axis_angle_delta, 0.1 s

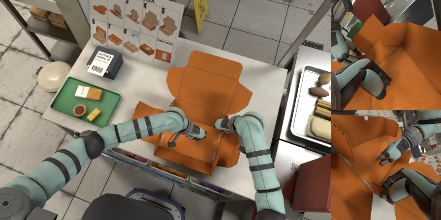R 530 -188 63, 23 -23 -95, 6 97 -22, 0, tips 11 30 104, 18 42 104, 4 42 105. L 468 -97 14, 0 -1 -100, -27 96 -1, 0, tips 18 -37 67, 14 -42 105, 5 -37 62. Base. Camera 181 -88 978, 35 15 -93, 36 -93 -2

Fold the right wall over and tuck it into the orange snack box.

right position: -1.8 -0.2 -1.2; rotation: -0.06 0.99 -0.08 2.6; thumb: 0.4 1.4 -0.5; index: -0.1 -0.6 -0.3; middle: 0.0 -0.6 -0.3
left position: 0.1 0.2 -1.0; rotation: 0.98 0.10 0.19 0.8; gripper: 0.0; thumb: 0.0 0.0 0.0; index: -0.2 -1.5 0.2; middle: 0.0 0.1 0.0
base: 0.0 0.0 0.0
